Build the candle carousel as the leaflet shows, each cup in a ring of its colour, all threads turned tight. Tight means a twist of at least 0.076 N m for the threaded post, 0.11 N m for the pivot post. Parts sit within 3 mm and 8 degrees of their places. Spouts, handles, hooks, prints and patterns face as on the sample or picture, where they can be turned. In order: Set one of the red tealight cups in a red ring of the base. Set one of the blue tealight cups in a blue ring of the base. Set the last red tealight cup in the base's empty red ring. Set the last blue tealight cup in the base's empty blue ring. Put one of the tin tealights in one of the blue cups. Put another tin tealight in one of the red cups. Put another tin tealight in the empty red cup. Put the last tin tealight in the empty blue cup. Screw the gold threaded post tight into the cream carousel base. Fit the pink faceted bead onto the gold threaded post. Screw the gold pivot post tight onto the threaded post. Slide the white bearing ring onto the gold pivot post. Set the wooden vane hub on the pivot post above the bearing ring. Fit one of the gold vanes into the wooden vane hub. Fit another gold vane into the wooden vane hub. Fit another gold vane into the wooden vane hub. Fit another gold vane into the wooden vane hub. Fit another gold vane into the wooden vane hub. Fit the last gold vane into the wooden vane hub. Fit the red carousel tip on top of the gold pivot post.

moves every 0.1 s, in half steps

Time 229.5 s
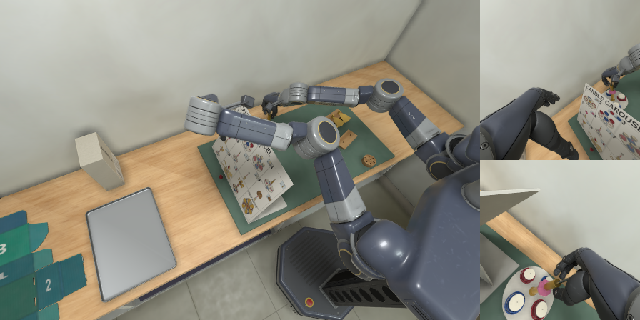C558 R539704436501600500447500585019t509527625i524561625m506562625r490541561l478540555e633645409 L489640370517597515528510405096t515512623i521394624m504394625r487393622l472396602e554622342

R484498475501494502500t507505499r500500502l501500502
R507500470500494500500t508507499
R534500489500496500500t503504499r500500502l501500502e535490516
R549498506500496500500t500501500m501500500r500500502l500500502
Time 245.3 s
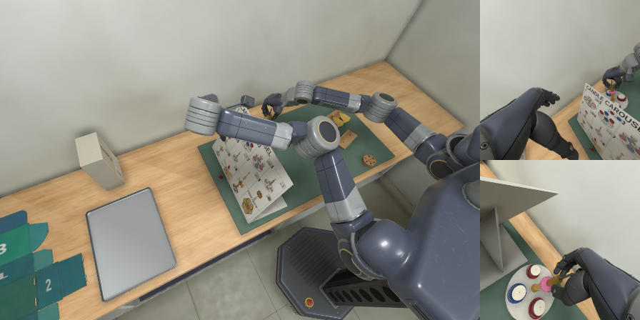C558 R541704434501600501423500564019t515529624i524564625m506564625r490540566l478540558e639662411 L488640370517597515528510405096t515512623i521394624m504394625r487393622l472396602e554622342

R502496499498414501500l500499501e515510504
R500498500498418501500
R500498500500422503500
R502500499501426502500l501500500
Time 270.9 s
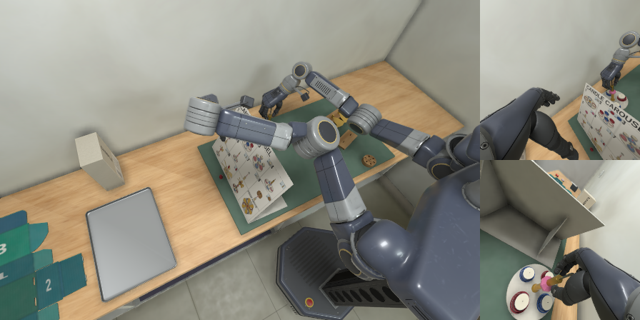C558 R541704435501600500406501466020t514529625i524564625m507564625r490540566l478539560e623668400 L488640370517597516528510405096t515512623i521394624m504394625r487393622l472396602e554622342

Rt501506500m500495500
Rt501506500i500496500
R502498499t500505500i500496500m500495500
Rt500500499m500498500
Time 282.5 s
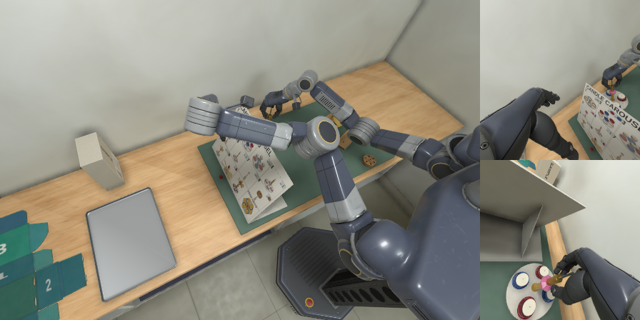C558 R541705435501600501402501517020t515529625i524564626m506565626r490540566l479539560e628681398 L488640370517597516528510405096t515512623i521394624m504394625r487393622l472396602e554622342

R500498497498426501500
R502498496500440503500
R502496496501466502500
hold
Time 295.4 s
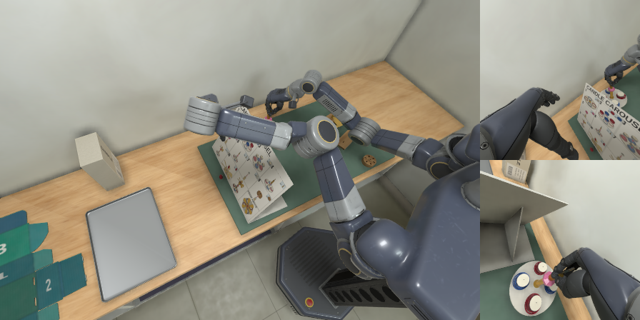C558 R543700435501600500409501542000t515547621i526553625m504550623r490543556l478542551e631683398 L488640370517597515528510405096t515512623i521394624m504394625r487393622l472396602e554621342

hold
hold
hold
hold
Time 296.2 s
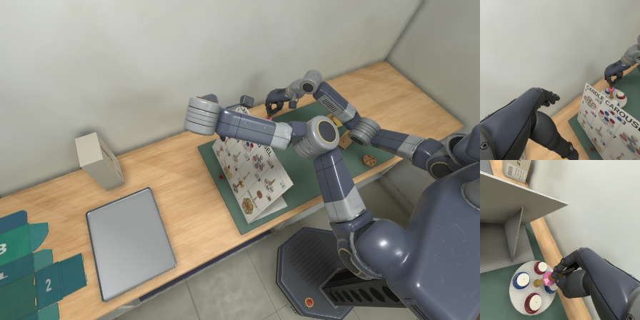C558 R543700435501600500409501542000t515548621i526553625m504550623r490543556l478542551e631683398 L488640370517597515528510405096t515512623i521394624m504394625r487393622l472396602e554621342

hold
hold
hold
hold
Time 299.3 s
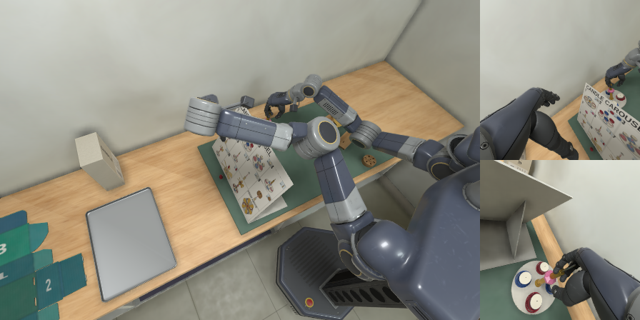C558 R544704435500600500409500542016t513530624i526564624m502557626r490543556l479542551e633686397 L488640370517597516528510405096t515512623i521394624m504394625r487393622l472396602e554622342

Ri499509499m502493497
Ri501512500
R507500502i503516502
Ri505516502
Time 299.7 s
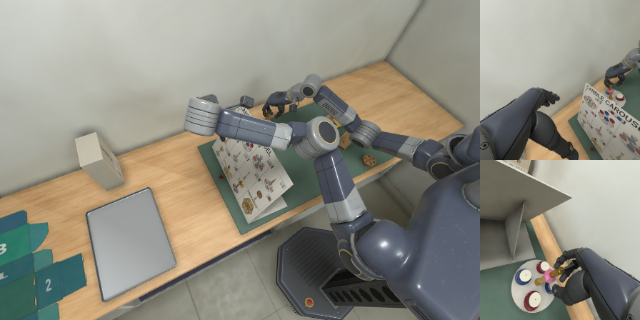C558 R544704436500600501409500542020t513531624i529579625m504554625r490543556l479542551e633686397 L488640370517597515528510405096t515512623i521394624m504394625r487393622l472396602e554622342

Ri506516500
Ri499515499m501494495
Ri494509500m501492494
R502500496i492501500m500492493
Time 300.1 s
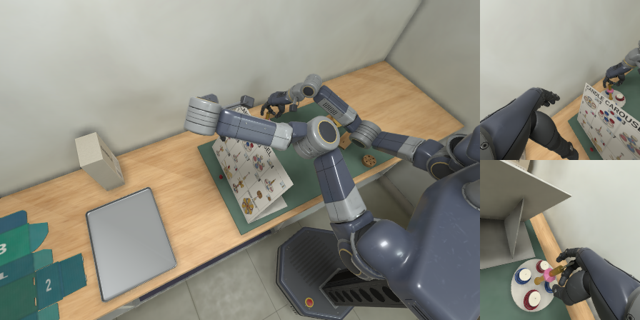C558 R545705436500600501410500543023t513531624i528594625m505545619r490543556l479542551e633686397 L488640370517597515528510405096t515512623i521394624m504394625r487393622l472396602e554622342

Ri492497501m500491492
Ri494497500m500495494
Rt500499500m501498495
Rm500499496
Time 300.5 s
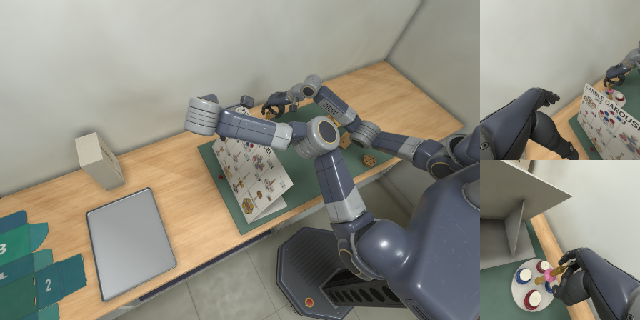C558 R545705436500600500409500543020t513530624i521591625m505539612r490543556l479542551e633687397 L488640370517597516528510405096t515512623i521394624m504394625r487393622l472396602e554622342

Rm500499495
Rm500498495
Rm500499495
hold
Rt500499500
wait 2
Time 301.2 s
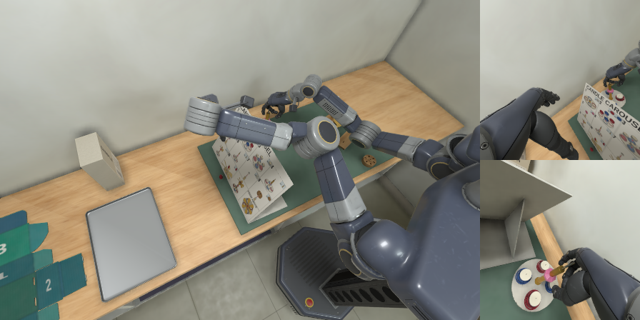C558 R545705436500600500410500543020t513529624i521591625m505538605r490543556l479542551e633687397 L488640370517597516528510405096t515512623i521394624m504394625r487393622l472396602e554622342

hold
R504498505t502484500i503489500m501537520r500497510l500497508
R504498509t502483500i503491500m501542520l501497508
R500498513
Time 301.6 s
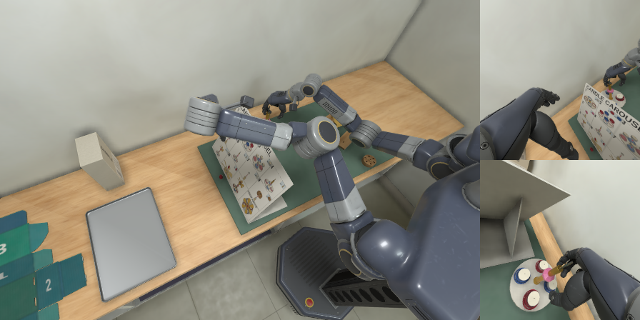C558 R545705437500600500409500543042t514518624i523584625m505566622r490540563l479540557e633686397 L488640370517597516528510405096t515512623i521394624m504394625r487393622l472396602e554622342

R494498515498500501500t501494500m501516503r500500502l500499502
R485498516488504507500r500500501l500500501
R482498519478508511500l500500501
R487500512483504508500
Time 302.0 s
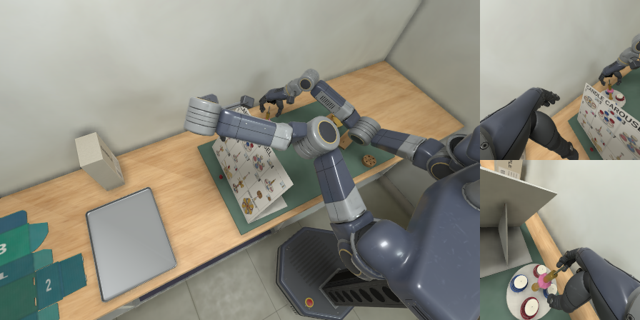C558 R541705441495599490411501546055t515512624i524582625m506581625r490540566l479539559e630682398 L488640370517597516528510405096t515512623i521394624m504394625r487393622l472396602e554622342

hold
hold
hold
R504500499489506508500t500505500i500496500m500496500
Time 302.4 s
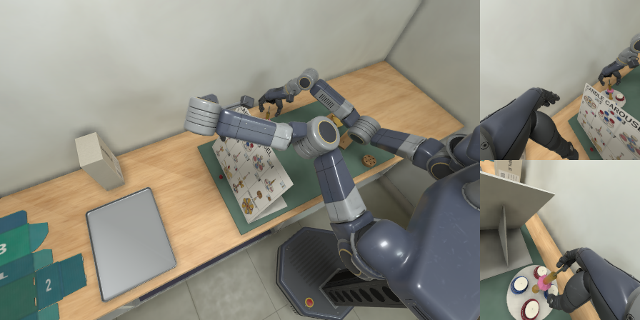C558 R541705441494599488411500546054t515512624i524582625m506581625r490540566l479539560e629681398 L488640370517597516528510405096t515512623i521394624m504394625r487393622l472396602e554622342

R504502499478510517500t500513500i500488500m500488500
R504504499473510518500i500488500m500488500
R503504498473508518500t500511500i500489500m500489500
R503504498473510518500t501508499i499496500m500496499r500500499l500500499
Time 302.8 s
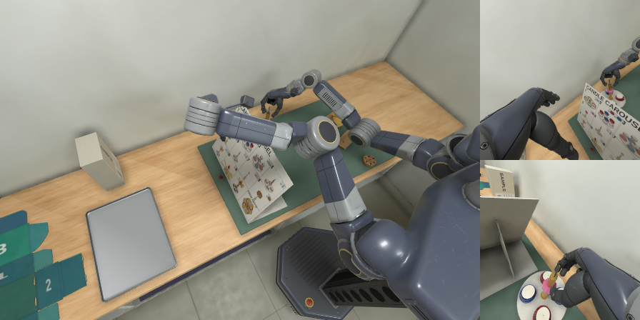C558 R540706440479593469415498552027t515525624i524568625m506568625r490540566l479539560e631684397 L488640370517597515528510405096t515512623i521394624m504394625r487393622l472396602e554622342

R503506498473510518500t499500500i500498500m500497500r499500500l501500500
R502504496474510519500t500504499i500497499m500496499r500500499l500500499
R502504496474510519500t501516495i499490498m499490497r500500498l500500498
R504506495473508518500t500503500i500499500m500499500r501500500l500500501
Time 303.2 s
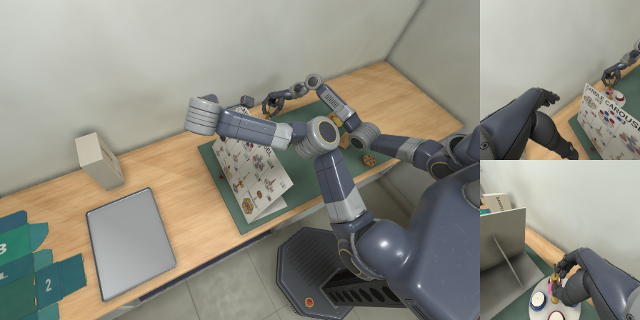C558 R540707439464581453419498559013t515533622i523562624m506561623r490540565l479539558e633688396 L488640370517597516528510405096t515512623i521394624m504394625r487393622l472396602e554622342

R504506495473508518500t501509498i500496499m500496499r500500499l500500499
R502506496473510518500t500492502i501505501m500506502r500500502l500500501
R500506497475510516500t500492502l500500501
R500504497484506512500t500490502i500504501m500505501r500500501
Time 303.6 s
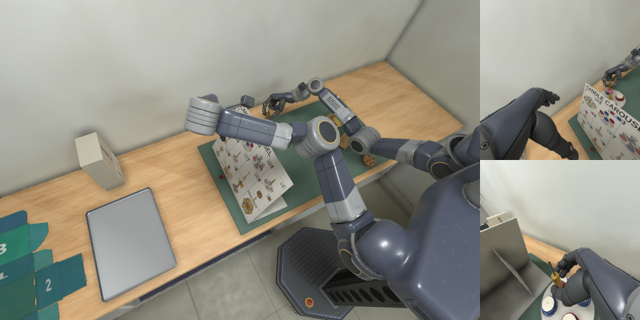C558 R540707439452567443423500564021t515529624i524565625m506565625r490540566l478539559e634692394 L488640370517597515528510405096t515512623i521394624m504394625r487393622l472396602e554622342

Rt500497501
Rt500501500
hold
hold
Rt500506499i500497500m500496500
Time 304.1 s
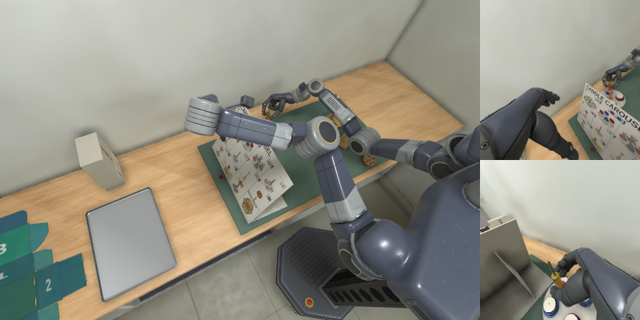C558 R540707438450564442424500565024t515527625i524567625m506566625r490540566l479539560e634692393 L488640370517597515528510405096t515512623i521394624m504394625r487393622l472396602e554622342

R502498496t500506500i500496500
Ri500496500m500496500
Rt500504500i500496500m500496500
Rt500505500i500496500m500496500
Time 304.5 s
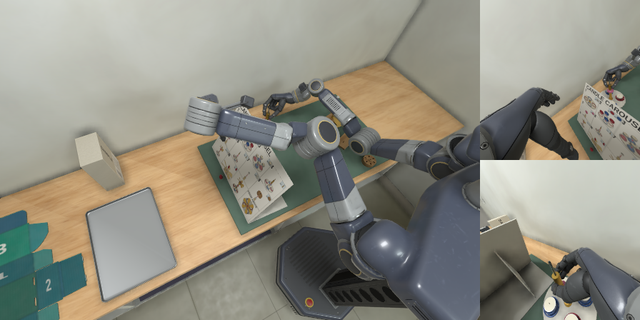C558 R540707438451564442424500565014t515532625i524562625m506562625r490540566l479539560e634692393 L488640370517597516528510405096t515512623i521394624m504394625r487393622l472396602e554622342

Rt500500499i500495500m500498500
Ri500495500m500501500
Rt501516495i499494498m500493497r500500499l500500499
Rt503530488i498488495m499486494r500500497l501500497
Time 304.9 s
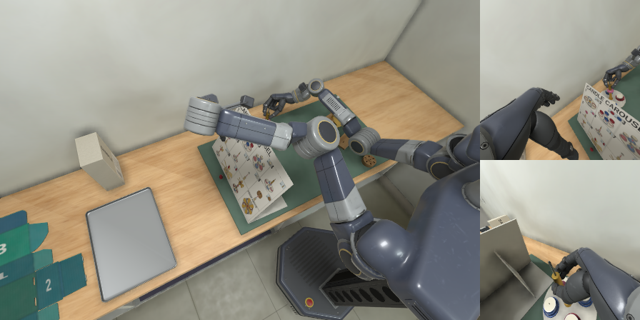C558 R540708438451564442424500565010t515534624i524559625m506560625r490540566l478539559e634692393 L488640370517597515528510405096t515512623i521394624m504394625r487393622l472396602e554622342

Rt504532486i497487494m499485493
Rt504528488i498488495m499486494r500500497l501501497
Rr500500497l501500497
Rt504530486i498486494m500485492r500500497
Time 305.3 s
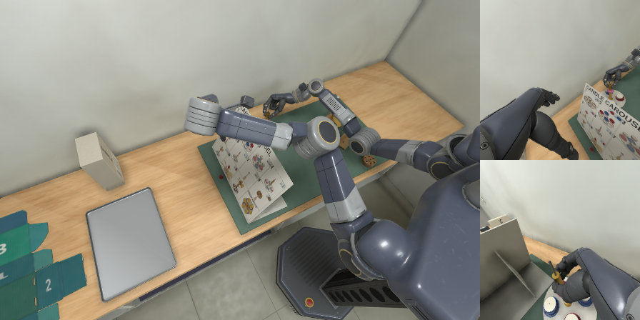C558 R540707438451565442424500565009t515535624i524558625m506560625r490540561l479539555e634692393 L488640370517597516528510405096t515512623i521394624m504394625r487393622l472396602e554622342

Rt504532485i497485494m500484492r500500497l500500498
R503498498500502500500r500500497l500500498
R503498498500516500500t504532485l500500498
R505498496500530500500t504531486i497486494r500501498l500501498
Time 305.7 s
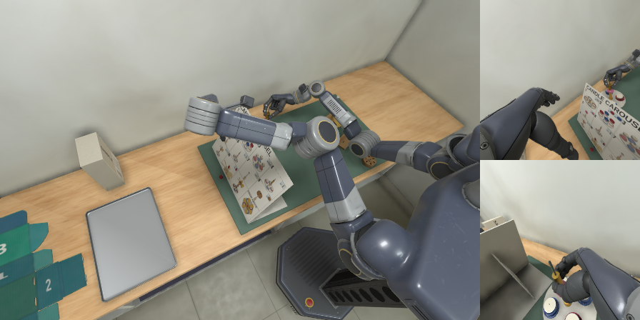C558 R540708438446565446429500571009t515535624i524558625m507560625r491540558l479539553e635695391 L488640370517597515528510405096t515512623i521394624m504394625r487393622l472396602e554622342

R506498495500536500500t504530486i497487494m498485493e524542469
R505498494500538500500t504528488e522538469
R506500495500538500500t505527488r499501499l500501499
R505500496498536501500t506526489i497487495
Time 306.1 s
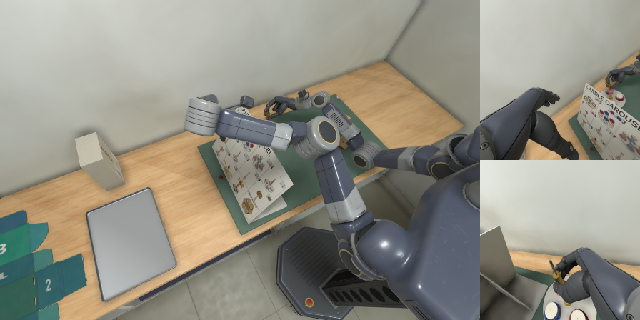C558 R540707437434565463451500587008t513537623i524559625m506562626r490541557l479541552e640704384 L488640370517597516528510405096t515512623i521394624m504394625r487393622l472396602e554621342

R503500498498524501500
Rt508526489i497486494m499482491r500501499
hold
hold
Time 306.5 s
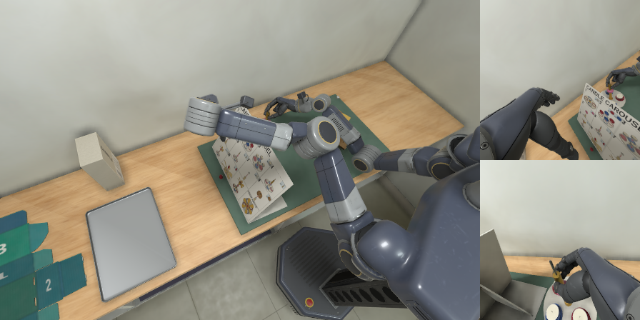C558 R540707437431565468458500591008t513537623i525559625m504562626r490542556l478541551e640706381 L488640370517597516528510405096t515512623i521394624m504394625r487393622l472396602e554622342

R503502498500516500500
R504502495500532500500
R504502492500538500500t508527488i496485493r500501499
R502502493500540500500
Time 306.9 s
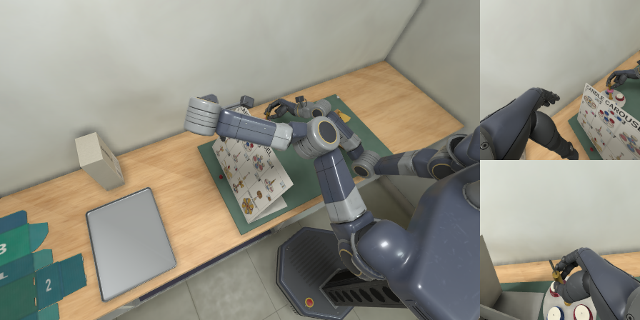C558 R540707437426565484479500598008t513537623i525559625m504562626r490542556l478541551e640709376 L488640370517597515528510405096t515512623i521394624m504394625r487393622l472396602e554622342

R502502493500540500500
R504502495498538501500t510527488i495483492m501481490
R505502496498524501500
Rt510528487
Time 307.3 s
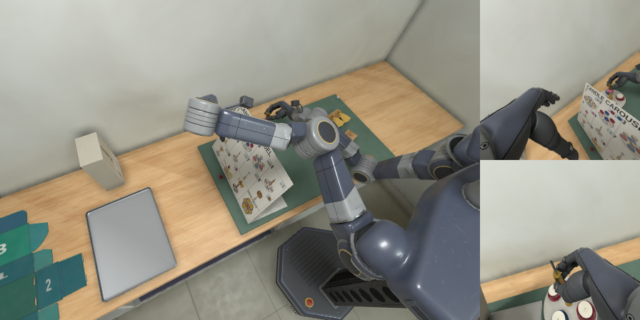C558 R539707437423564500500499600008t512537623i523559625m504562626r490543556l478541551e638711371 L488640370517597516529510405096t515512623i521394624m504394625r487393622l472396602e554622342

Rt510529486m501479489
hold
Rt511532484i497481491m502478488
R507504500497508500500t511535482i497479490m505478488
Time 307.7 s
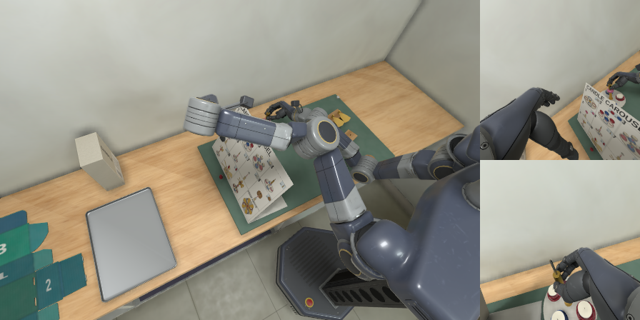C558 R540708437424565501501499600009t515537623i522560625m506560625r490543556l478541551e638711370 L488640370517597516528510405096t515512623i521394624m504394625r487393622l472396602e554621342

R506502498497514500500
R501500494500524500500m497480490
R501500494500534500500
R500500493500538500500
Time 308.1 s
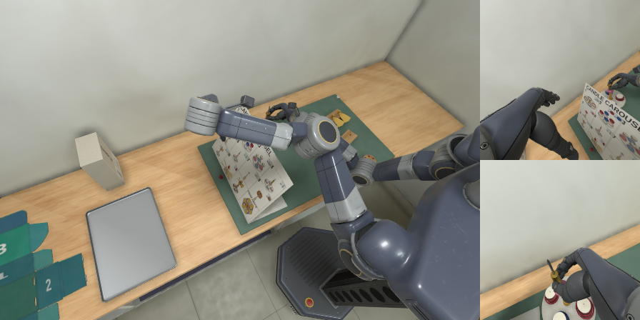C558 R540708437425565516520500598009t515536624i521561625m510560625r490543556l478541551e636711368 L488640370517597516528510405096t515512623i521394624m504394625r487393622l472396602e554621342

R498500494500540500500
R498500494500540500500
R498498494501536502500
R498498497501522502500
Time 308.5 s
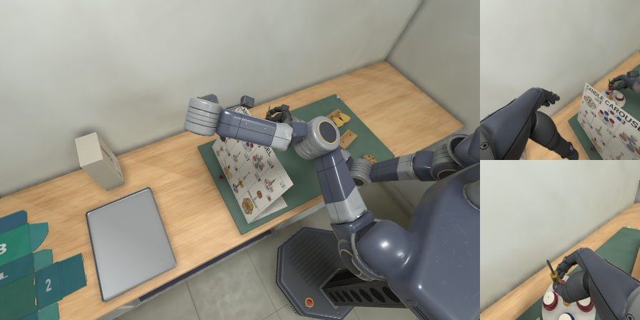C558 R540708436432564535546500589009t514537623i521561625m510560625r490543556l478541551e629708365 L488640370517597516528510405096t515512623i521394624m504394625r487393622l472396602e554622342

R499500498500508500500
hold
Rm495479488
Rt508528488i499482493m496483491
Rt503510497i500494498m498494498
Rt500499500i500501500m501501500
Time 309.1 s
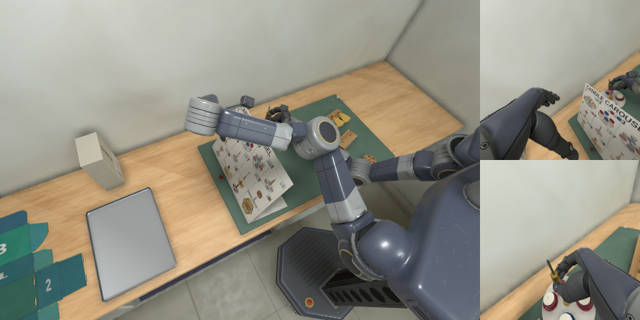C558 R540708436433565536547500588009t514536624i522561626m509560625r490543556l478541551e628708365 L488640370517597516528510405096t515512623i521394624m504394625r487393622l472396602e554622342

Rt500498500i499502500m501502500
Rt500497500i499503500m501503500
Rt500496500i499504500m501504500
Rt501493500i500503500m499505500r500499504l500500503
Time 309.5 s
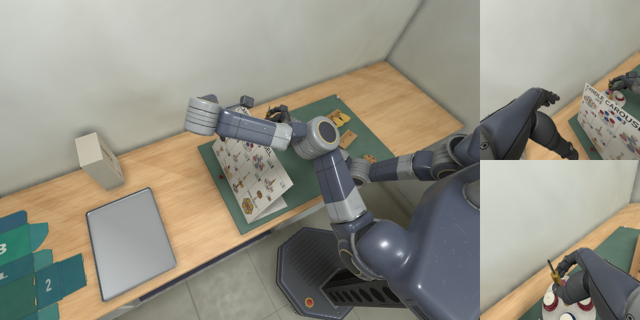C558 R540708437433564536547500588016t514533624i522565626m510564625r490543556l478541551e628708365 L488640370517597515528510405096t515512623i521394624m504394625r487393622l472396602e554622342

Ri501502500m498503500r500499503l500499503
Rt501497501m498501500r500498507l501498506
Rr500499504l500499504
Ri501500500m499500500l500500503
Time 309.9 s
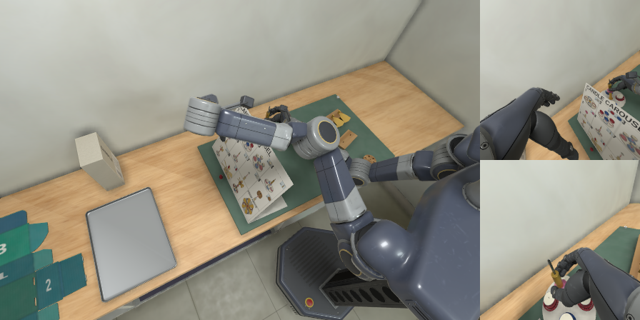C558 R540708436433564536547500588024t514527624i523566626m508567625r490541562l479540556e628708365 L488640370517597516528510405096t515512623i521394624m504394625r487393622l472396602e554621342

Rm499500500r500500502l500500502
hold
Rr500500502
Rr500500502l500500501
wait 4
R501500502
hold
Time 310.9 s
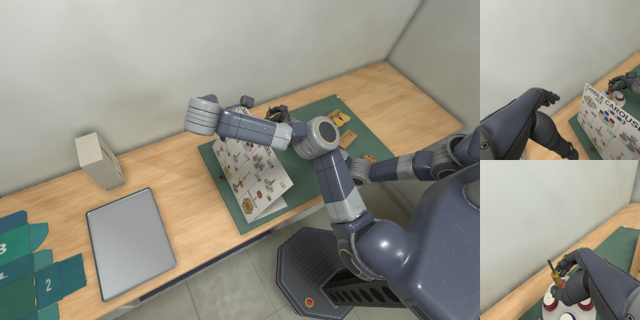C558 R540708437433564536547500588024t515528625i524566626m507567625r490541565l478540559e628708365 L488640370517597516528510405096t515512623i521394624m504394625r487393622l472396602e554621342

hold
hold
R501498502504488509500
R501498504508474517500
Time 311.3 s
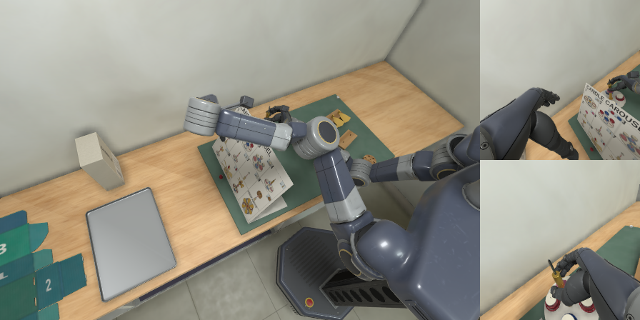C558 R539708437428561533541500591024t515528625i524566626m507567625r490541565l478540559e630709365 L488640370517597516528510405096t515512623i521394624m504394625r487393622l472396602e554621342

R504498505504466512500
R504498505501464504500
R504498505501462502500
R504498505500462500500
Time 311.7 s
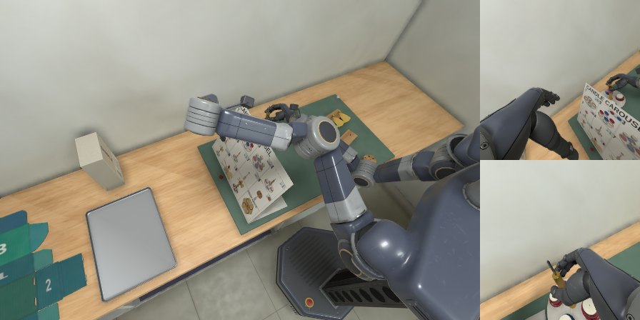C558 R539708438419558512514500599024t515528625i524566626m507567625r490541565l478540559e637712366 L488640370517597516528510405096t515512623i521394624m504394625r487393622l472396602e554621342

R504498505500462500500
R502498503500462500500
R502498503500462500500
R502498503500462500500e517488542
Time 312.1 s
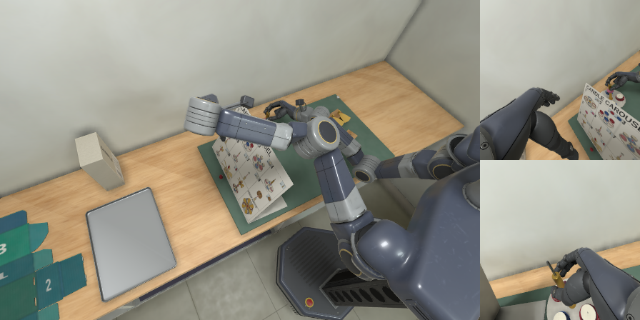C558 R539708438419558488486500599024t515528625i524566626m507567625r490541565l478540559e641712372 L488640370517597516528510405096t515512623i521394624m504394625r487393622l472396602e554621342

R502498503500462500500
R502500503500462500500
R500498503498462501500
R500498503498462501500
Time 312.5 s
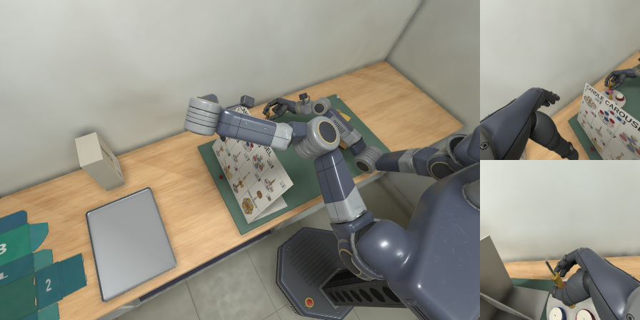C558 R539708438426558466458501591024t515528625i524566626m507567625r490541565l478540559e643708381 L488640370517597516528510405096t515512623i521394624m504394625r487393622l472396602e554622342

R500498503500460500500
R498496501500464500500
R500496500501484502500
R502498496501502502500
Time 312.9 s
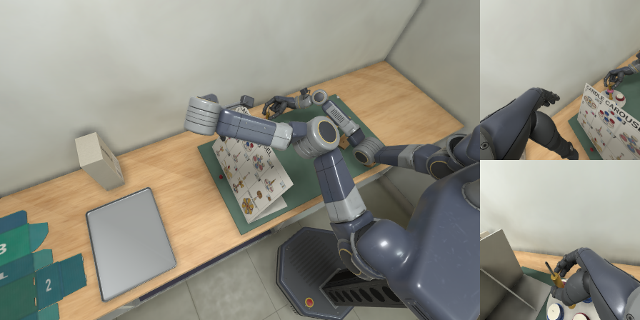C558 R539708438433558453442500582024t515528625i524566626m507567625r490541565l478540559e642702388 L488640370517597515528510405096t515512623i521394624m504394625r487393622l472396602e554622342

R504498495500506500500
R502498496500504500500
hold
hold
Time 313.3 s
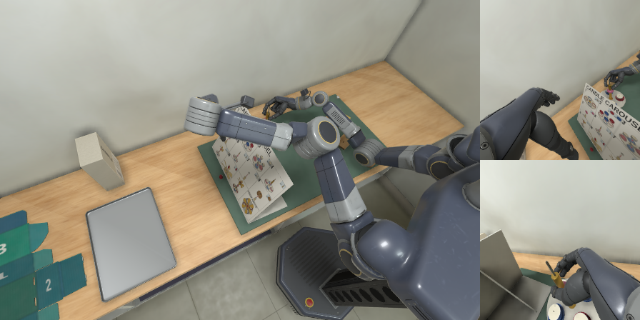C558 R539708438432557454444500583024t515528625i524566626m507567625r490541565l478540559e642703387 L488640370517597516528510405096t515512623i521394624m504394625r487393622l472396602e554622342

hold
R502498496t500505500i500494500m500496500
R502498493t500506500i500493500m500495500
R504498495t500506500i500493500m500495500
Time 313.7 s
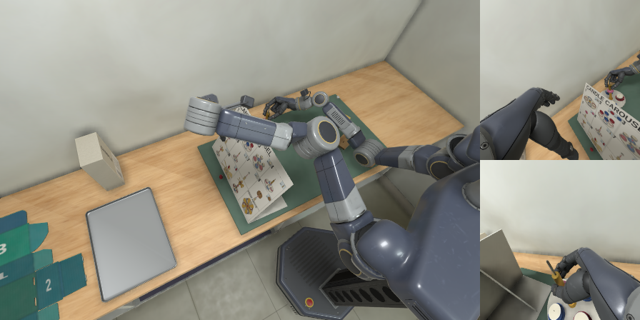C558 R540708438432558455444500583015t515532625i524561626m507563625r490541565l478540559e642703386 L488640370517597515528510405096t515512623i521394624m504394625r487393622l472396602e554622342

Rt500506500i500494500m500495500
Rt500502499i500498499m500499499
Rt502515494i499491496m499492496r500500499l501500499
Rt503528487i497486493m499487493r500500497l501500498
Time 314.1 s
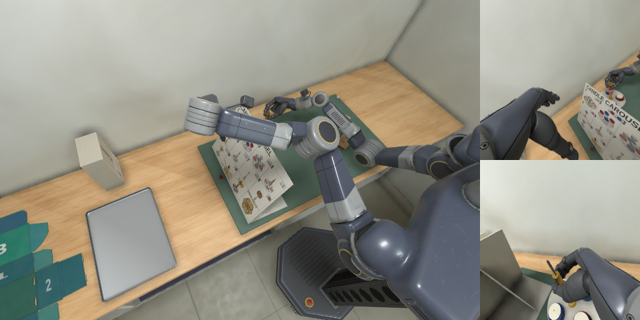C558 R539708438432558454444500583010t515535624i524558625m506562625r490541565l479540559e642703386 L488640370517597515528510405096t515512623i521394624m504394625r487393622l472396602e554622342

Rt504532485i497484493m499484492
Rt505534482i496483492m499482491r500500497l501500497
Rt505536481i496482492m499481491r500500497
R504496499500502500500t505535481l500500498
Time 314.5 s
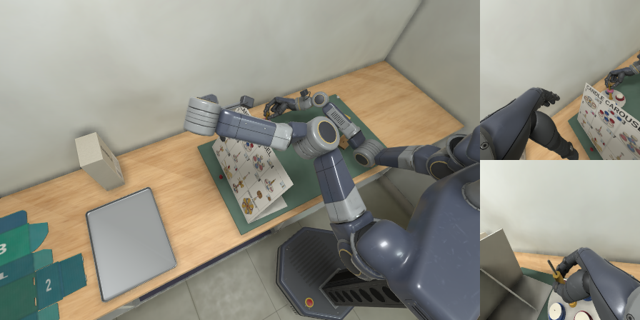C558 R539708437432558454444500583008t514537623i521557625m509561625r490540561l479540555e642704386 L488640370517597516529510405096t515512623i521394624m504394625r487393622l472396602e554622342

R504498499500516500500t505534482r500500497l500500498
R506500498500532500500t506533483m496482491l500500498
R508500497500538500500t505531484i500484493m495483492r500501497l500501498
R508498497500536500500t505530485i500485494l500501498 L504498499
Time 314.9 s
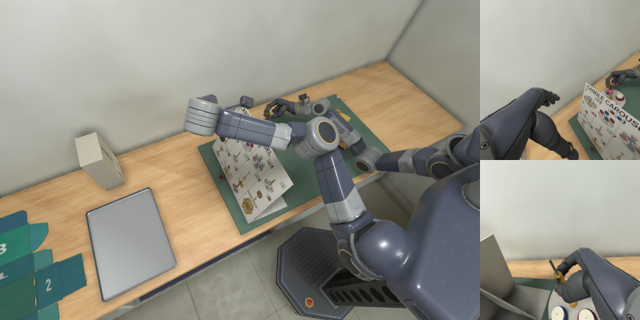C558 R538708437424558470463500593003t515539622i522554624m507561625r491541558l479540553e644708381 L488640370517597516529510405096t515512623i521394624m504394625r487393622l472396602e554622342

R507498500500524500500t505528486m497483492l500501498
R511502504t502522490i499492497m500483492r499501498
Rt502521491l500501499
Rt502520491r499501499
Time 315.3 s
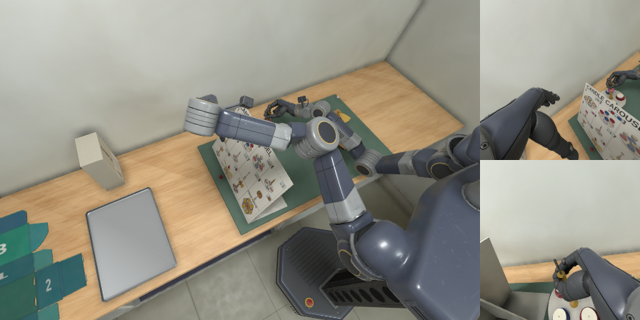C558 R538707437422558476470500595000t516542622i523551623m507559625r490542556l478541551e643710378 L488640370517597516528510405096t515512623i521394624m504394625r487393622l472396602e554622342

Rt501520491i498493497r500501499
Rt500518492i499494498m498486493
Rt500515494i499495499m498487494
R509502506t500510497i500497499m499492497
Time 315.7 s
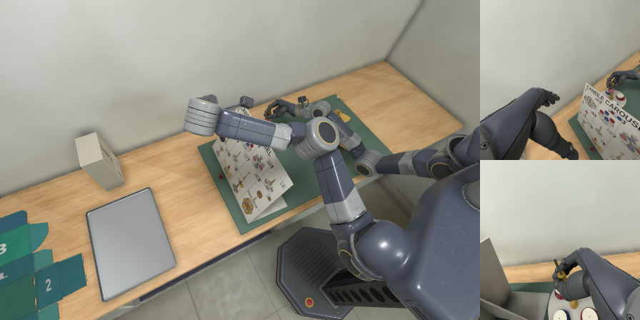C558 R538707436422558476470500595000t516542622i523551624m506558625r490543556l478542551e643710378 L488640370517597516528510405096t515512623i521394624m504394625r487393622l472396602e554622342

R506502505t500502499i499499499m501499499
R505502504t500500499i500501499m501501499
Rt500499499i500503500m501503500
R510498507502498499500t500499499i500504500m500503500
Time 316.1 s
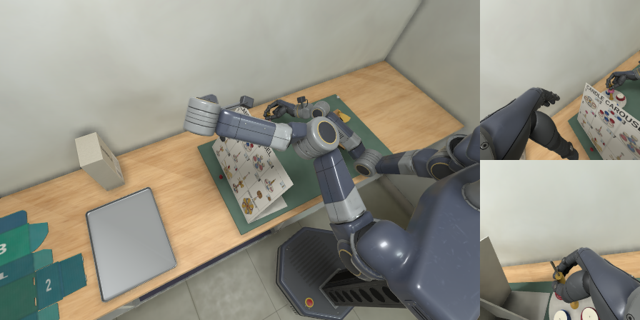C558 R538708436422558475470500595005t517536623i523553623m507560625r490543556l478542551e643710378 L488640370517597516528510405096t515512623i521394624m504394625r487393622l472396602e554622342

R514496509502490493500t499496499i500508501m500506500r500499502l500499501
R513496508503482490500t498494500i501510501m500506500
R509496508503480490500t498493500i501510501m499504500r500498506l501498505
R504496505504484492500t498494501r500499504l501499503
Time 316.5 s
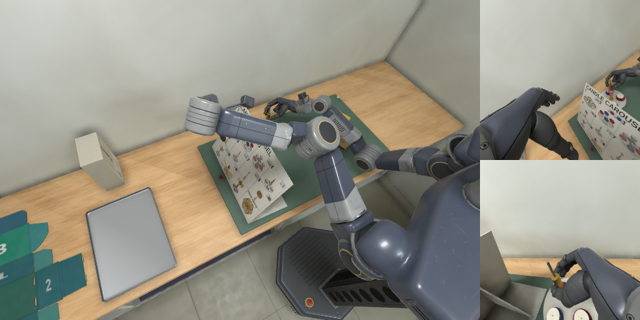C558 R540708438430564468458500591022t516528623i524565624m507566625r490541560l478540554e643707382 L488640370517597516528510405096t515512623i521394624m504394625r487393622l472396602e554622342

R503498500t498495501i500503501l501498504
Rt499499501r500500502l501498503
Rt500502500
Rr500500502l500500502
